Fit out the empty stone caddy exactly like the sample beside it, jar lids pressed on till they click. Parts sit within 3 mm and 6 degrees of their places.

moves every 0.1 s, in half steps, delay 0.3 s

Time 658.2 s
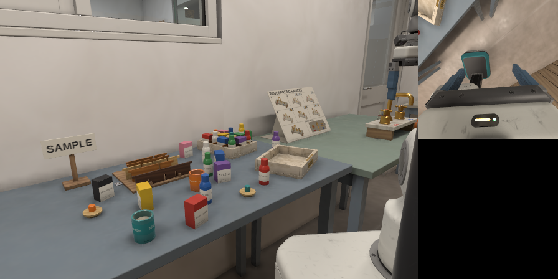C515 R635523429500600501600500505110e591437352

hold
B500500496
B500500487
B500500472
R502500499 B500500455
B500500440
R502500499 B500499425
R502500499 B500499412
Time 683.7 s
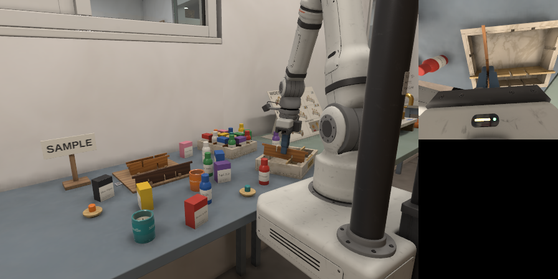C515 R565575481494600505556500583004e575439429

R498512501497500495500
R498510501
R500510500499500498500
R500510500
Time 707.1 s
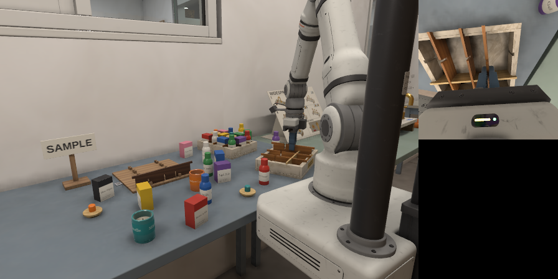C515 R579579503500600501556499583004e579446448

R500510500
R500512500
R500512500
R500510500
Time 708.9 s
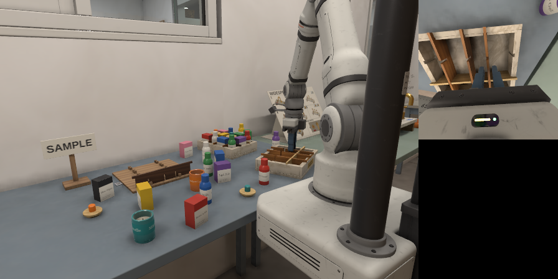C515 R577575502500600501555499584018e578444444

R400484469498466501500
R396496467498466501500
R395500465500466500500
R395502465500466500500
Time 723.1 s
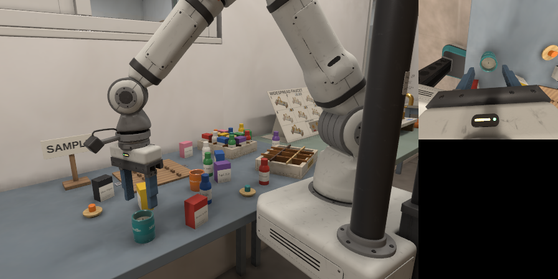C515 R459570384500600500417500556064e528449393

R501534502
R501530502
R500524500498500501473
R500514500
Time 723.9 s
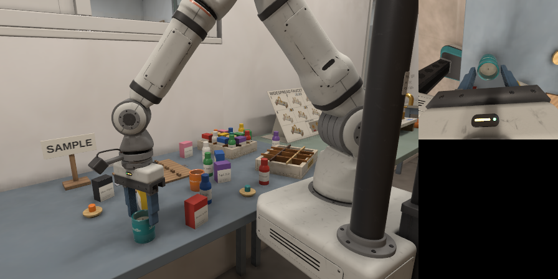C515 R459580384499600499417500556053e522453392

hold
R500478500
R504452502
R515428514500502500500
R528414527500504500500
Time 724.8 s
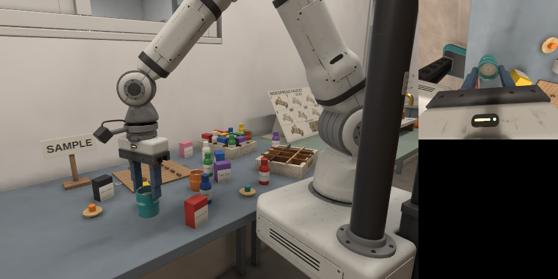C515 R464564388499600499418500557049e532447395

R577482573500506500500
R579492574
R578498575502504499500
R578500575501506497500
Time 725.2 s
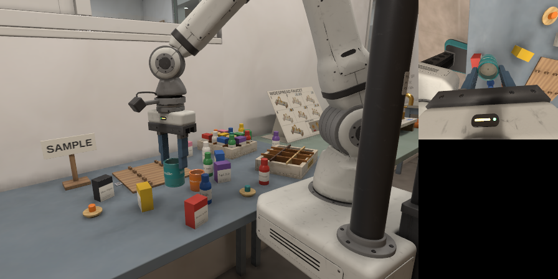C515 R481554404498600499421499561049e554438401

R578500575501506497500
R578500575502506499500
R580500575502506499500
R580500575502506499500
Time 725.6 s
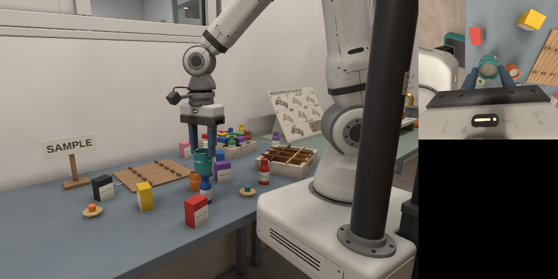C515 R498554420499600499423500564049e567435404

R579500576502504499500
R578500575502504499500
R578500575502506499500
R579500576502506499500
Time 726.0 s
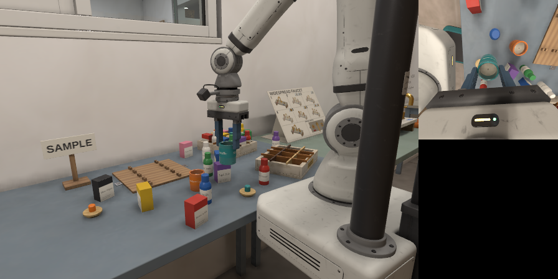C515 R515554437499600500426499567049e576434402

R579500576502506499500
R579500576501506497500
R579500576501504497500
R579500576502504499500
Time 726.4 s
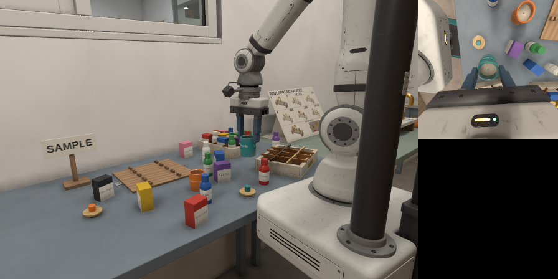C515 R532554453498600500429499570049e579434401

R580500575502506499500
R580502575502506499500
R580506578501504497500
R576512576501504497500
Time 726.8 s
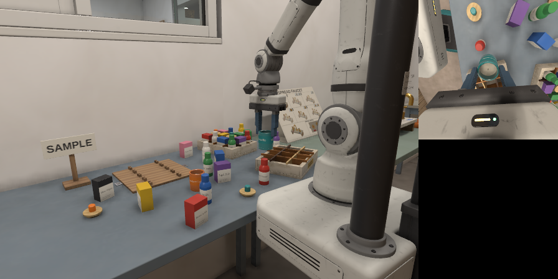C515 R549554469499600500432499573049e578435405

R564528564
R551544549502502499500
R529546529
R509536511
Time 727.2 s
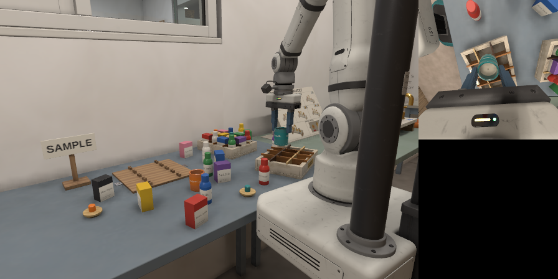C515 R565557484499600500434500575049e577436417

R500520500
R500506500500500500500
hold
hold
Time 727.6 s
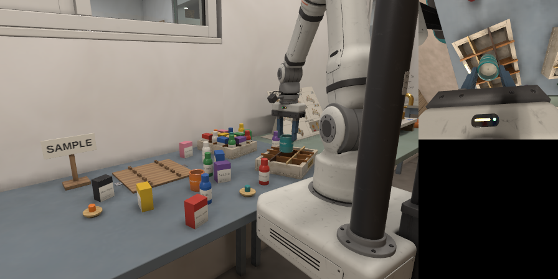C515 R569565487500600500434500575049e577438425

R500520500
R498540501
R499552503
R500552500
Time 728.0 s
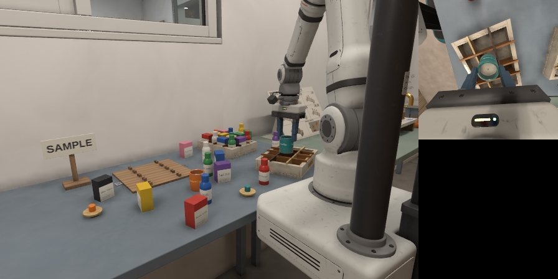C515 R569566487500600500434499576049e576438427

R501540497
R502524499502500499510
R500510500
R500502500500500500500
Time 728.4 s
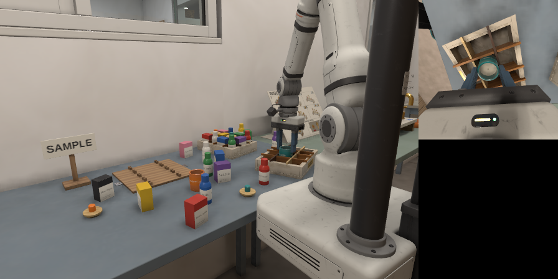C515 R569577488500600500434500576049e575441437

R500502500
hold
hold
R500480500
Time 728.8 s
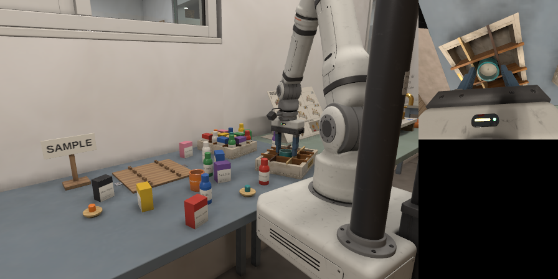C515 R569578488500600501434500576059e575442438

R496458498500500500505
R480442491
R460440480
R436460468
R419484458
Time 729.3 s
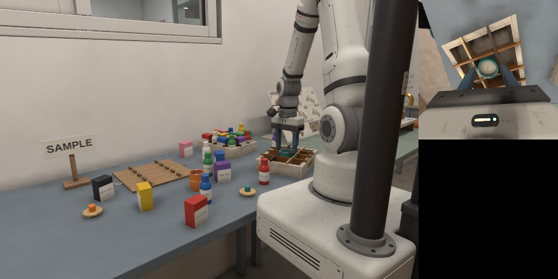C515 R568574488500600501435500576059e575440434

R410496456
R409500454
R409500454
R409500454
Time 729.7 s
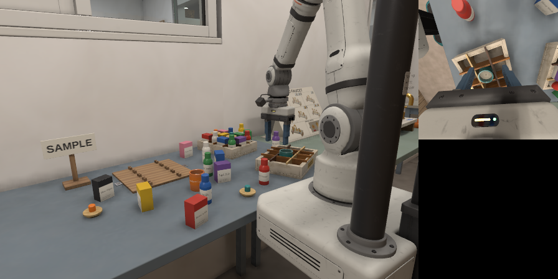C515 R556565481500600501434499576064e573437422

R409500454
R408502453
R407502454
R408502455
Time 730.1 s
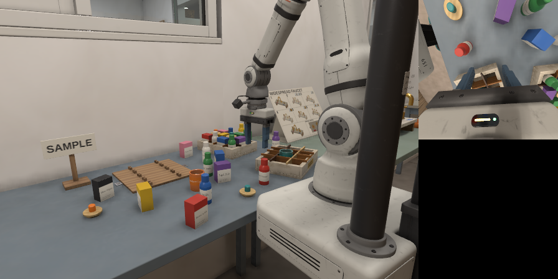C515 R536565471500600501434499576064e568437419

R409500454
R409500454
R408500455
R410502456
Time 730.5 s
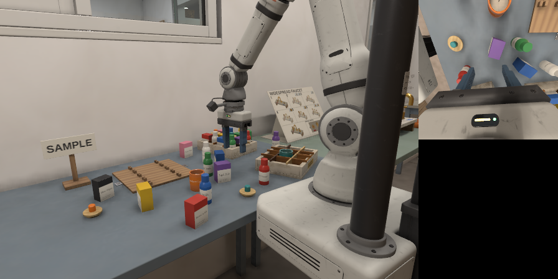C515 R516565461500600501434500576064e561438418

R420506460
R434512468
R461520482
R485526495
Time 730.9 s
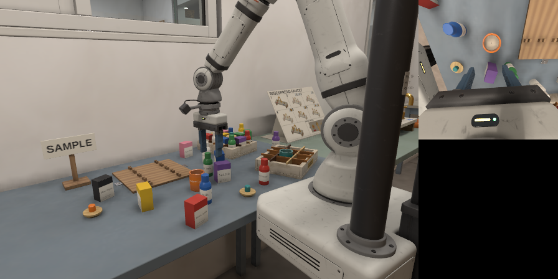C515 R496565452500600501434499576064e551440418

R498518501
R500506500
hold
hold
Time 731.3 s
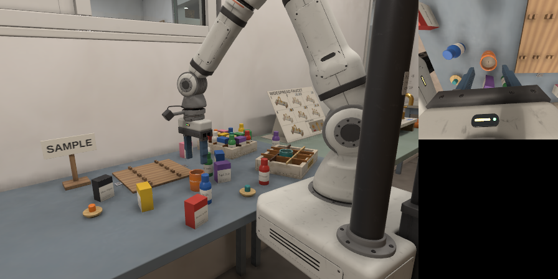C515 R487570447500600500434500576064e543443419

R503514501
R503528501
R500536500
R500536500
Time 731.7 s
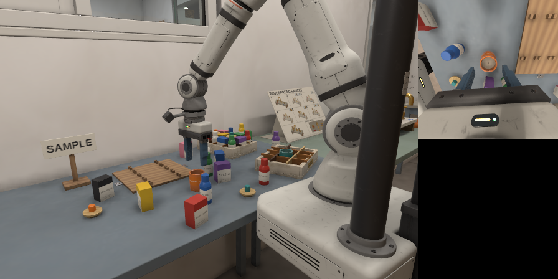C515 R487570447499600500435499576064e542443419

R502530499
R500522500500500500473
R500514500
hold
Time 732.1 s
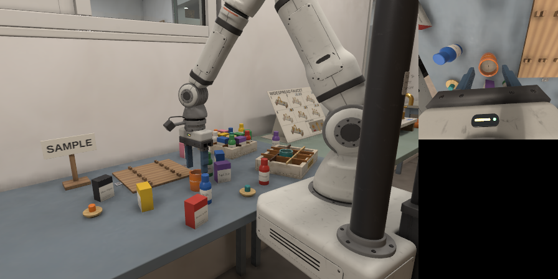C515 R487578447499600500435500576064e537446422

R500500500
hold
hold
hold
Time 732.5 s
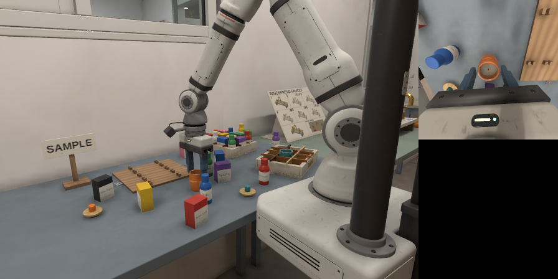C515 R487580447500600500435500576049e536447422

hold
R500478500
R504454502
R518430510501502502500
R531416521500504500500
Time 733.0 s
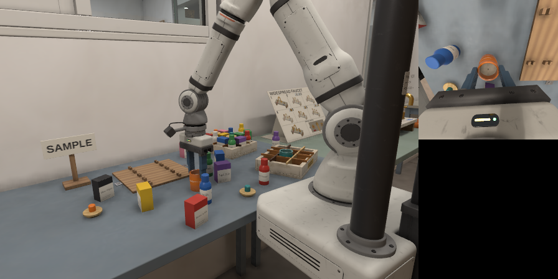C515 R487580447500600500435500576048e536447422

R550418533500506500500
R564432541500506500500
R576450548499506498500
R583464553499508498500
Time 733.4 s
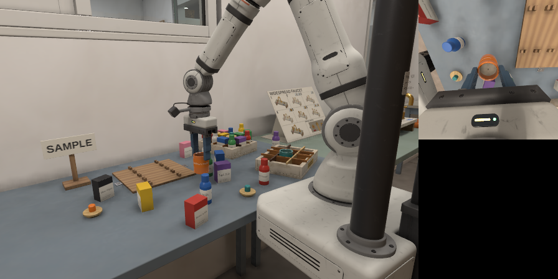C515 R494562451499600500437499577048e552440417

R586480558502508499500
R589492558502506499500
R591498557501506497500
R591500557501508497500
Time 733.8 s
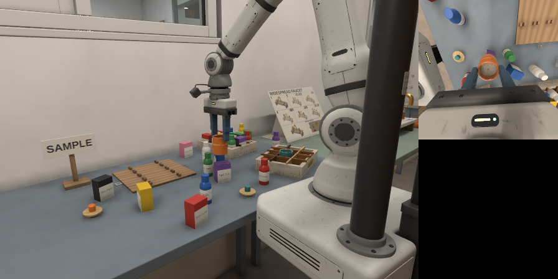C515 R511554463499600500441499581048e564437414

R591500557502508499500
R591500557502506499500
R590500560499506498500
R590502560499508498500
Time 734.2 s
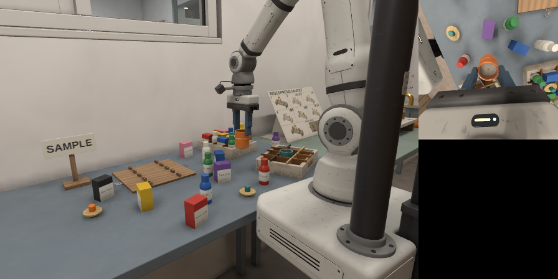C515 R531554475499600500445499584048e570436415

R590502560501508497500
R591500557502506499500
R591500557502506499500
R592502559501508497500
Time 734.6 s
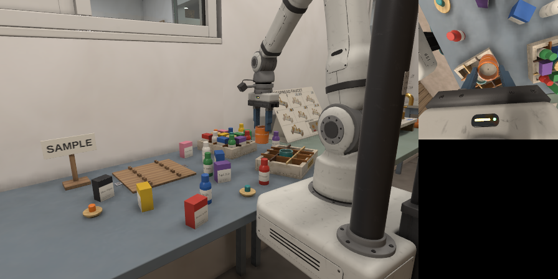C515 R548554486499600500449500586048e572436418

R590502560501508497500
R589504558500506500500
R577518550500504500500
R561534540
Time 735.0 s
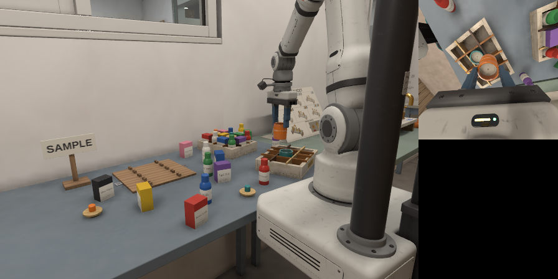C515 R567554498500600500454500589048e576438425

R535538523
R512534509
R500520500
R500506500
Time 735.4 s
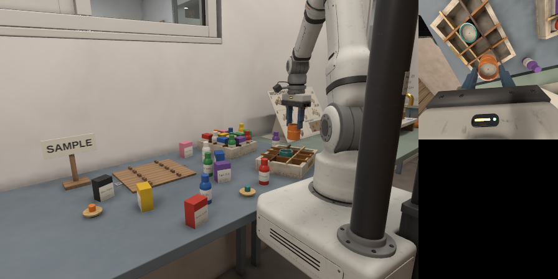C515 R583559508499600500456500590048e581441437

hold
hold
R500514500502500499500
R500530500
R500544500
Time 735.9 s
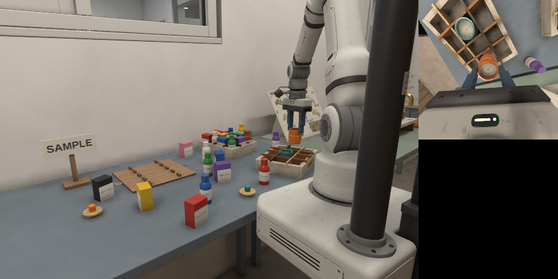C515 R583562508500600500456500590048e581442439

R499552498499502498500
R499550498
R500540500
R500528500
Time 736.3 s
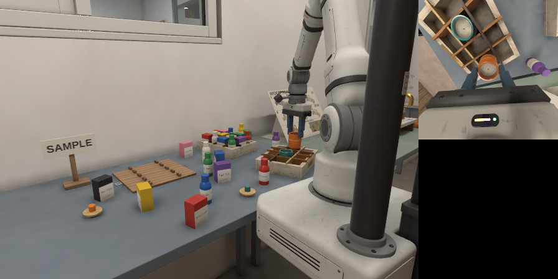C515 R583570508500600501456500590048e581445445

R500518500500500500511
R500508500
hold
hold
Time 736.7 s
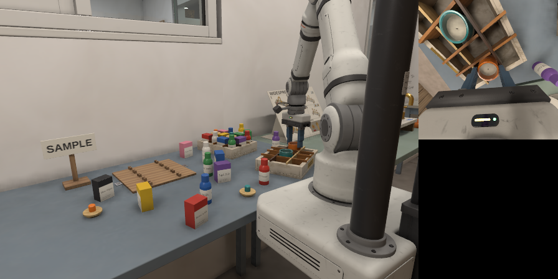C515 R583578509501600500457500590048e581447450

hold
hold
hold
R500478500500500500474
R496454498
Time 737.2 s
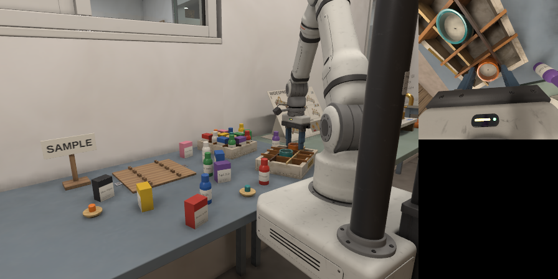C515 R583578509501600500457500590059e581448450

R477440486
R455440471
R431462460
R416486450
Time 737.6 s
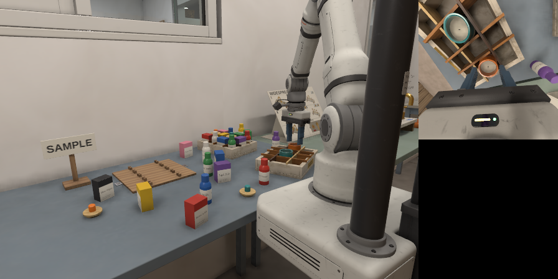C515 R581570507501600500457500590041e580444444

R410498447
R409500445501500502500
R408500444
R406500445
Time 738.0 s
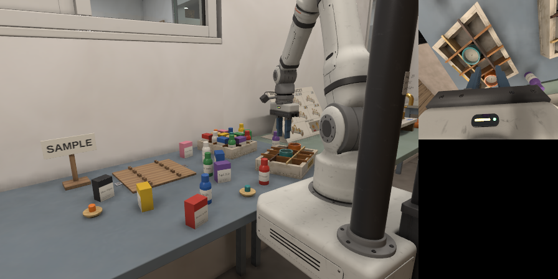C515 R566565499501600500457500590033e576441436

R407500446
R407500446
R408500444
R406500445
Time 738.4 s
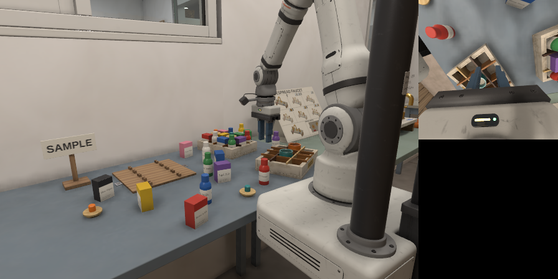C515 R546565487501600501457499590033e570439428

R407500446
R407502446
R407502446
R407500446
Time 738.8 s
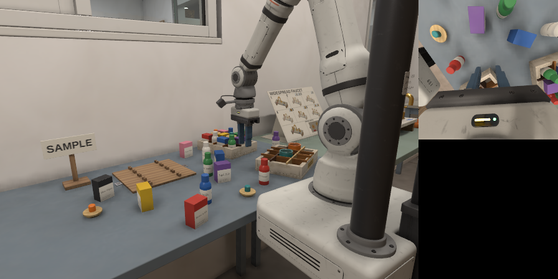C515 R524565474501600501457499590033e562439423

R406500445
R406500445
R407502446
R407500446
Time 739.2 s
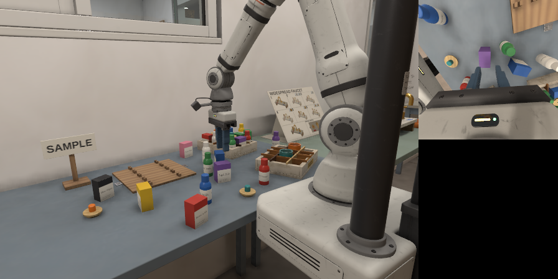C515 R503565462501600501457499590033e554440421

R406500445
R404500446
R405502447
R407502446
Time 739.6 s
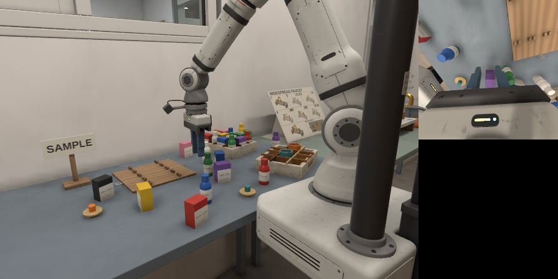C515 R483565450500600501457499590033e543443419

R406500445
R406500445
R407502446
R409502445
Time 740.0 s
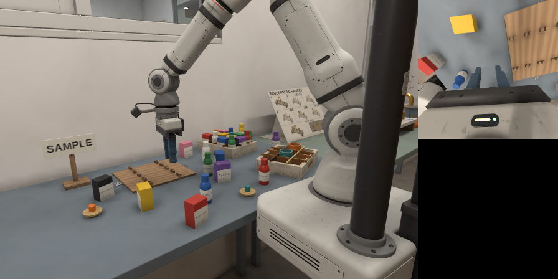C515 R463565438500600501457499590033e531448416

R409500445
R409500445
R407500446
R410500447
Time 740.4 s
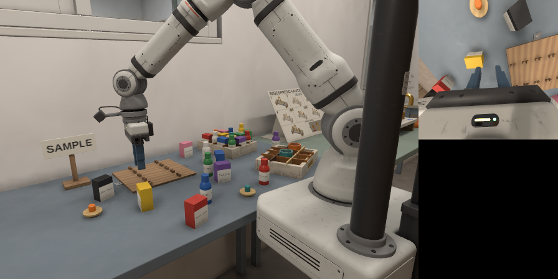C515 R443565426500600501457500590033e519456411

R419504451499500503500
R433510459
R459518475
R484526493
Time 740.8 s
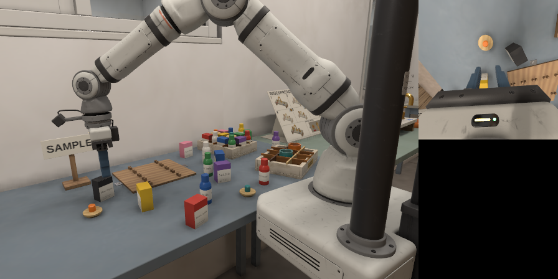C515 R423565415500600500457500590033e506467407

R497518499
hold
hold
hold
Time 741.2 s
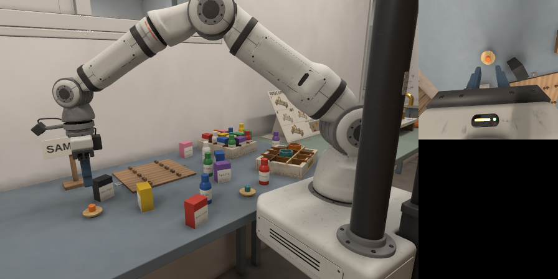C515 R418569412499600500457500590033e502472405

R501516502
R500532500
R500550500
R500560500
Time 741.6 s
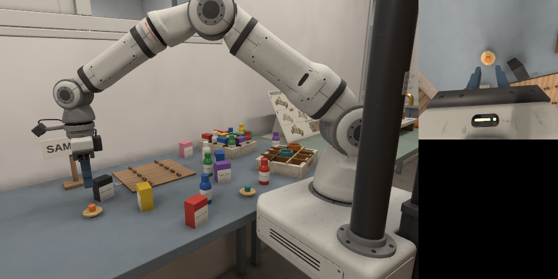C515 R418571412499600500457499590033e501472405

R500556500
R500544500
R500532500
R500524500500500500467
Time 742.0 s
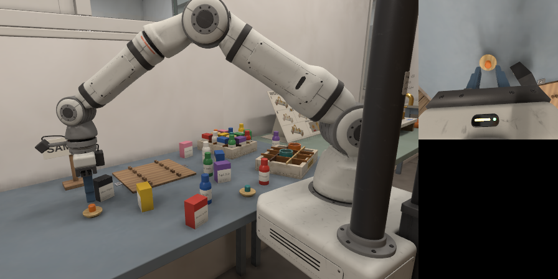C515 R418582412499600500457500590033e498477406

R500514500
R500506500
hold
hold
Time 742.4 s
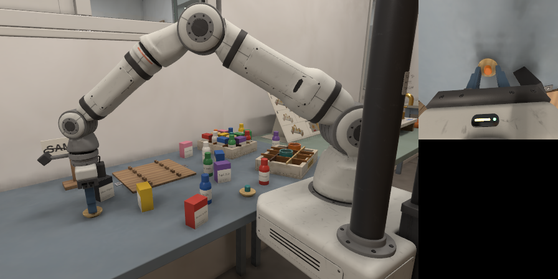C515 R418588412499600500457500590031e496480406

hold
hold
R502478499
R505452501
R518426510
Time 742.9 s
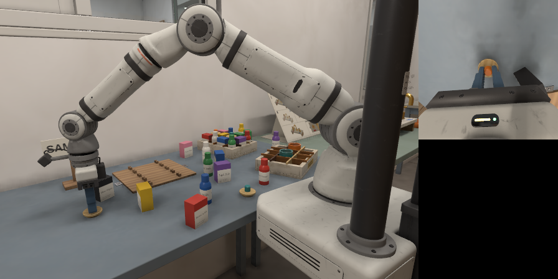C515 R418588412499600500457500590017e496480406

R534414522
R555418532
R571430541
R583448548
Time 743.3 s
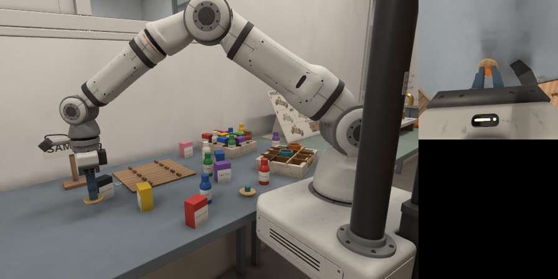C515 R421574414499600500457499590017e503471407

R588466552
R591482555
R594492555
R595498557
